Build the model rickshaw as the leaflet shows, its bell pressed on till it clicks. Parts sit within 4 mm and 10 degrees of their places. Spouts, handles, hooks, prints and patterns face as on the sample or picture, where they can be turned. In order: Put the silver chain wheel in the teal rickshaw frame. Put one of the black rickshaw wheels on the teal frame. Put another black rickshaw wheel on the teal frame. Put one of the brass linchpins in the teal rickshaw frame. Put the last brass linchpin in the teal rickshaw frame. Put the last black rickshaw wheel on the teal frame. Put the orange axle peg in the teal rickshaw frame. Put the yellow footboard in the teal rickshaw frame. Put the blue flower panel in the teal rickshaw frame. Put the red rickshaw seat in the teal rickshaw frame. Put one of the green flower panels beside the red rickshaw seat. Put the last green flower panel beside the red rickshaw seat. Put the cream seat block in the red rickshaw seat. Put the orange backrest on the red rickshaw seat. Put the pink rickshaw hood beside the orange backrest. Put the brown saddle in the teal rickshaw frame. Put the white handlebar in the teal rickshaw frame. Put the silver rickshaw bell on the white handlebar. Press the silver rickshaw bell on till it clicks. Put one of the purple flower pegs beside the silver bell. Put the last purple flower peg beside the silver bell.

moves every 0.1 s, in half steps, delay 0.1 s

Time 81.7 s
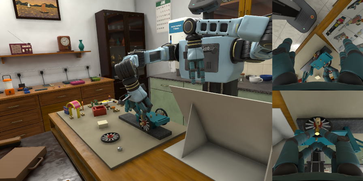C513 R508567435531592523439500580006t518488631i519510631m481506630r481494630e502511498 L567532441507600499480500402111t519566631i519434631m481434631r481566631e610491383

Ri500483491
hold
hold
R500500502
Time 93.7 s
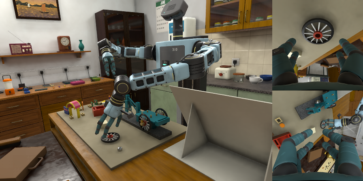C513 R462528510523574437518433428021t518481631i519519631m481519631r481481631e471502617 L465581431462591516463500407098t519557631i519443631m481443631r481557631e561518434

hold
hold
L498512500500492500500
L496526501498484500500
L494536501
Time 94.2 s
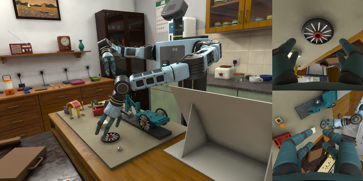C513 R462528510523574437518433428021t518481631i519519631m481519631r481481631e471502617 L465582431462591515465500407098t519557631i519443631m481443631r481557631e561518434

L495536503498490500500
L496530503500496500500
L498522502
L500512502
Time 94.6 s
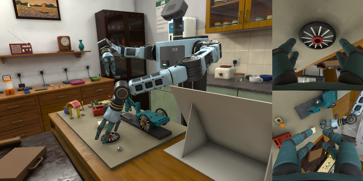C513 R462528510523574437518433428021t518481631i519519631m481519631r481481631e471502617 L464588431461591512470500405098t519557631i519443631m481443631r481557631e560520436

hold
hold
Lt500494500i500506500m500506500r500495500
L504500499t500488500i500512500m500512500r500489500
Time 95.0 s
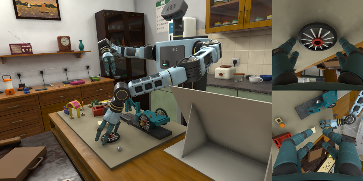C513 R462528510523574437518433428021t518481631i519519631m481519631r481481631e471502617 L464589431461591512470500405098t519557631i519443631m481443631r481557631e559521436

Li500512500m500512500r500489500
Lt500489500i500512500m500512500r500489500
Lt500501500i500499500m500512500r500489500
Li500499500m500512500r500489500
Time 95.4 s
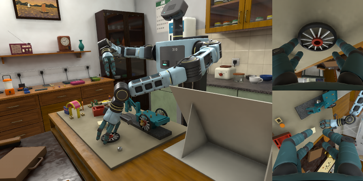C513 R462528510523574437518433428021t518481631i519519631m481519631r481481631e471502617 L464589431461591512470500405082t519548631i519450631m481456631r481545631e559521436

Lt500498500i500503501m500501500r500500499
Lt500494500i500510501m500502500r500498500
Lt500490501i500516501m500506500r500494500
Lt500490500i500519500m500510499r500489499
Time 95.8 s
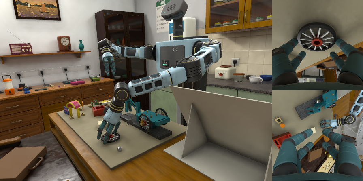C513 R462528510523574437518433428021t518481631i519519631m481519631r481481631e471502617 L464589431461591512470500405083t518548631i519449631m481462631r481540631e559521436

hold
Lt500487500i500520500m500508499r500492499
Li500519500
hold
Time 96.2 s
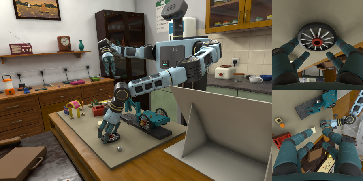C513 R462528510523574437518433428021t518481631i519519631m481519631r481481631e471502617 L464589431461591512470500405081t518547631i519450631m481472630r481529630e559521436

hold
hold
L503480504498502500500
L504464507498508500500
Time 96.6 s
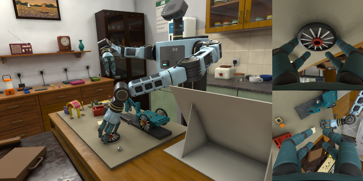C513 R462528510523574437518433428021t518481631i519519631m481519631r481481631e471502617 L464589431461591512470500405081t518547631i519450631m481474630r481527630e559521436

L505456513492522502500
L505460517488540502500
L505466526482554503500
L506466531481566506500
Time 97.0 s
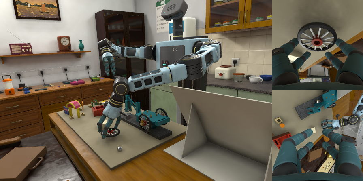C513 R462528510523574437518433428021t518481631i519519631m481519631r481481631e471502617 L464583433462592513457495410081t518547631i519450631m481474630r481527630e560518435

L506466540477576507500
L507466544475584507500
L508464549473592509500
L509462553474596511500
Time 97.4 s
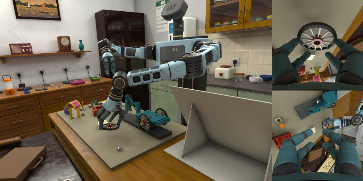C513 R462528510523574437518433428021t518481631i519519631m481519631r481481631e471502617 L464578439466592516424483437081t518547631i519450631m481474630r481527630e560516435

L509464553474600513500
L509464555476600513500
L507464556476602515500
L507464554476602515500
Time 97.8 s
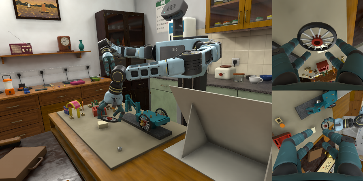C513 R462528510523574437518433428021t518481631i519519631m481519631r481481631e471502617 L465572448470593521405471489081t518547631i519450631m481474630r481527630e559514435

L507464556477602517500
L509464555479602518500
L509464555481602518500
L509464555482600520500
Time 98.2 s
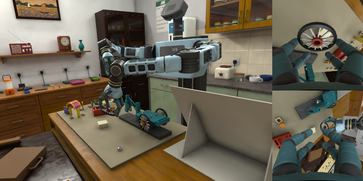C513 R462528510523574437518433428021t518481631i519519631m481519631r481481631e471502617 L466567457474593525418465545081t518547631i519450631m481474630r481527630e557512436

L507464554484600522500
L509464555484600523500
L509464555486602523500
L509464555487602525500
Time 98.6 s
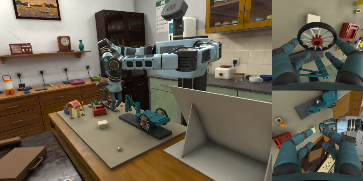C513 R462528510523574437518433428021t518481631i519519631m481519631r481481631e471502617 L467561466478593529459464584081t518547631i519450631m481474630r481527630e555511438

L509466553487602525500
L507466554489600527500
L507464554489600529500
L507464556491600528500
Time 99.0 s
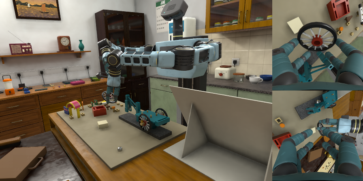C513 R462528510523574437518433428021t518481631i519519631m481519631r481481631e471502617 L468556475483593533516469594081t518547631i519450631m481474630r481527630e553509440

L509464553491598528500
L508466551493594528500
L507468546495588527500
L506470542497580525500
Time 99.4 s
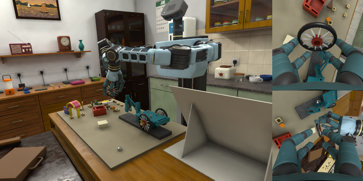C513 R462528510523574437518433428021t518481631i519519631m481519631r481481631e471502617 L469550484488592537566480572081t518547631i519450631m481474630r481527630e550508443

L503472538498572523500
L503474534500562520500
L500474531501546516500
L499472527500532512500
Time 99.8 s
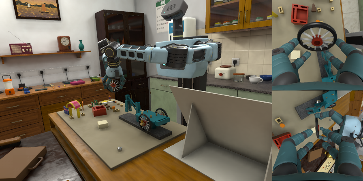C513 R462528510523574437518433428021t518481631i519519631m481519631r481481631e471502617 L469546490492591540591491541081t518547631i519450631m481474630r481527630e547507447

L500480518
hold
L503494504
hold
